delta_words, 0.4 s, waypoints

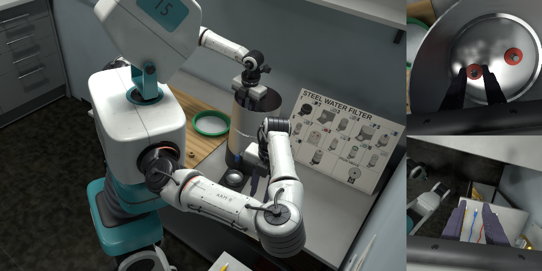R 212 845 697, 0 100 0, 84 0 -54, 32. L 210 901 1133, 1 100 1, 74 0 -67, 31. Base. Camera 1119, 3 66 75, 100 -5 0

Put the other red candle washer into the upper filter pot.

L open 12 B500500500
